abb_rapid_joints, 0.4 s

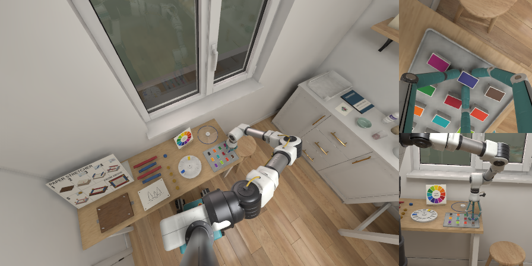R joints 58 69 -98 87 -102 52 13, 405 -418 770, 0 0 -100, -99 -17 0, 25, tips 0 -18 200, 17 9 200, -17 10 199. Torso joints 489. Base. Camera 36 -33 1995, 44 -15 -89, -33 -94 0
MoveAbsJ [58.3,69.0,-97.8,86.6,-101.6,52.3,12.8], vmax, fine, tool0;
g_MoveTo 25.2;
Set_thumb [0.0,-17.8,199.8];
Set_index [17.0,9.3,199.6];
Set_middle [-17.1,10.0,199.4];
Set_torso [488.8];
Set_base [0.0,0.0,0.0];

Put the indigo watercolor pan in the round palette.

MoveAbsJ [58.8,69.6,-97.6,87.7,-101.7,53.0,14.0], vmax, fine, tool0;
g_MoveTo 0.0;
Set_thumb [0.0,-4.0,194.8];
Set_index [-0.3,0.0,193.5];
Set_middle [-0.8,0.5,193.2];
Set_base [0.0,-0.1,0.0];
